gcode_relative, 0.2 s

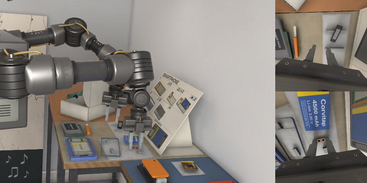R 585 -107 816, 0 0 -100, 96 -30 0, 29. L 590 117 860, 2 17 -99, 88 -47 -7, 35. Camera -146 -1227 1366, 52 82 -23, 85 -52 9

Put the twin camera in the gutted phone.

T1 G91 G1 X0.0 Y0.0 Z0.0 A0.0 B0.0 C0.0 S25.7
T2 G91 G1 X35.9 Y17.1 Z-2.6 A1.5 B-0.2 C-2.4 S34.9
